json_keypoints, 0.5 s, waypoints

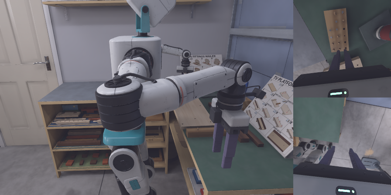R 299 -420 173, 0 1 -100, 2 -100 -1, 60. L 395 542 83, -1 -1 -100, 97 -23 0, 16. Base. Camera 71 -866 542, 1 93 -36, 100 -2 -2
{"right": {"points": [298.6, -420.7, 292.9, 298.5, -380.1, 173.1, 299.7, -459.8, 172.6]}, "left": {"points": [395.5, 542.5, 203.3, 412.3, 537.7, 83.2, 377.3, 546.1, 83.4]}, "base": [0.0, 0.0, 0.000]}

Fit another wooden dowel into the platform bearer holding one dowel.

{"right": {"points": [298.8, -420.6, 292.7, 298.6, -380.1, 172.9, 299.8, -459.7, 172.5]}, "left": {"points": [400.7, 606.0, 193.5, 418.2, 602.0, 73.5, 383.2, 610.4, 73.5]}}
